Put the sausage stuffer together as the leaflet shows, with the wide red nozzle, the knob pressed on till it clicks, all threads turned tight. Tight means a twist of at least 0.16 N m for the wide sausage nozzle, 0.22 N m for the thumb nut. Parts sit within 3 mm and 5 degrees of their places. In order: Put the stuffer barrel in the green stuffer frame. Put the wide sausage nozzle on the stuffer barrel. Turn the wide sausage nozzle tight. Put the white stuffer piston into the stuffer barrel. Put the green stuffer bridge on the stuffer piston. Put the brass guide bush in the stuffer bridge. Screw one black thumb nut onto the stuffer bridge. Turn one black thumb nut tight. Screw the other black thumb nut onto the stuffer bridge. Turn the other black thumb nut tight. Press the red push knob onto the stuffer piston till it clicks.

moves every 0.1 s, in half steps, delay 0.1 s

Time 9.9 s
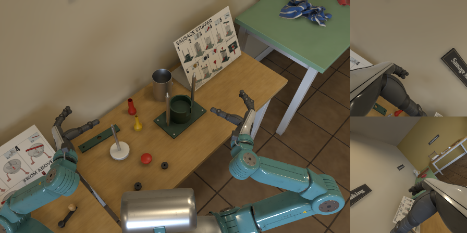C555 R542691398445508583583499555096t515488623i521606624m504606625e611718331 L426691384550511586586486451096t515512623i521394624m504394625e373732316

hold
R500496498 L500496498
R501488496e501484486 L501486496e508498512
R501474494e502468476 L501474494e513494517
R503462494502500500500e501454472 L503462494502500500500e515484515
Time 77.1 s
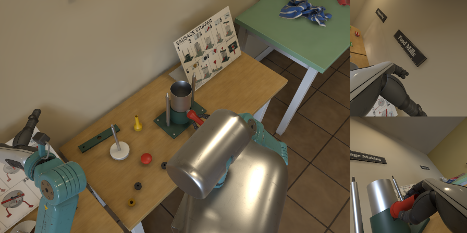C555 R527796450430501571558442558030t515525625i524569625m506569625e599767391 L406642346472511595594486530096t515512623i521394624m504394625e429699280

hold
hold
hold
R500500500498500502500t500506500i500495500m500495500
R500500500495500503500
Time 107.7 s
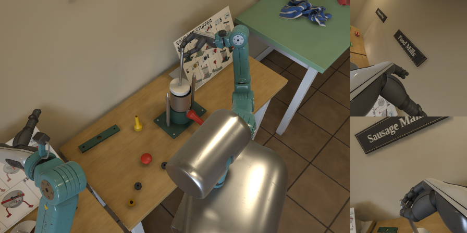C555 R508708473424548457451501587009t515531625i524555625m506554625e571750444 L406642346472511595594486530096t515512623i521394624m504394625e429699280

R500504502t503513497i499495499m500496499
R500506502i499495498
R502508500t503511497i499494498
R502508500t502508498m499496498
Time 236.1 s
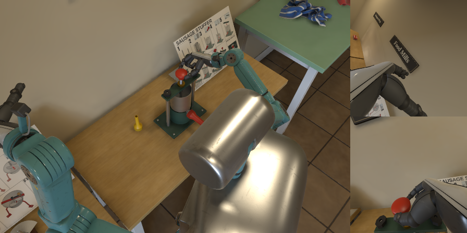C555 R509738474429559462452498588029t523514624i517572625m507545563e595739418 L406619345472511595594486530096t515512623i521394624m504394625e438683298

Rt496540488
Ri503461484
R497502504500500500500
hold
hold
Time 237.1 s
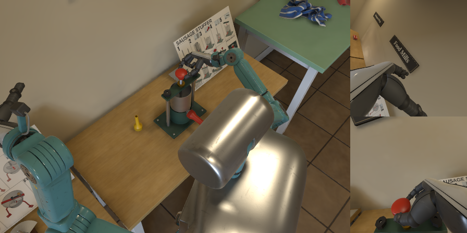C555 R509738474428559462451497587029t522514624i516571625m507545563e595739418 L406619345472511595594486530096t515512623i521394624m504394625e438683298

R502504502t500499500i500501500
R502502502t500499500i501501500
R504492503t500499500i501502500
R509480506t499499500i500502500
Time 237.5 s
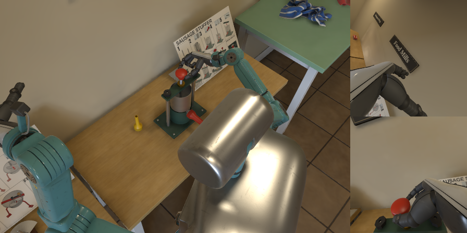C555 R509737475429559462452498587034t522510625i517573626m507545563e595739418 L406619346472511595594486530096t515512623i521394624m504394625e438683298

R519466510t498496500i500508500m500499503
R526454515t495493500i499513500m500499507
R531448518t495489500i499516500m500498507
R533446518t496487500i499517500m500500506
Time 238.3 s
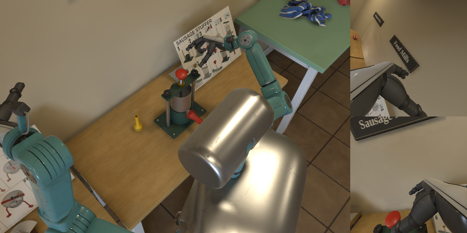C555 R523719482429559462452498587063t515494624i515599625m507544573e598731425 L406619346472511595594486530096t515512623i521394624m504394625e438683298

R575500543
R585502546
R581502544
R572502538
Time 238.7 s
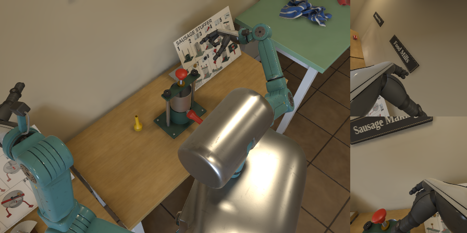C555 R539719491428559462452498587062t515494625i515599625m507544574e600728427 L406619346472511595594486530096t515512623i521394624m504394625e438683298

R554502528
R537502519
R519502510
hold
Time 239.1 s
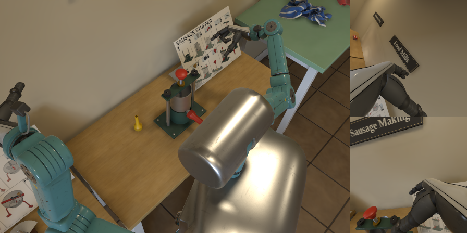C555 R548720495429559462451498587062t515494625i515599625m507544574e600725429 L406619346472511595594486530096t515512623i521394624m504394625e438683298

hold
hold
hold
hold
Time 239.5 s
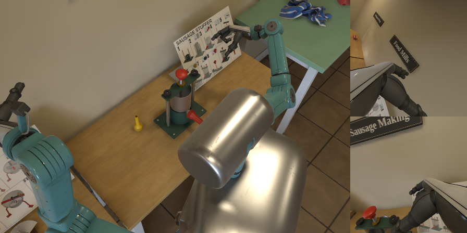C555 R548720495429559462452498587062t515494625i515599625m507544574e600725429 L406619346472511595594486530096t515512623i521394624m504394625e438683298

hold
hold
hold
hold
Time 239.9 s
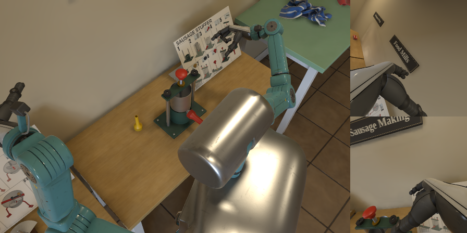C555 R548720495429559462452498587062t515494625i515599625m507544574e600725429 L406619346472511595594486530096t515512623i521394624m504394625e438683298

done
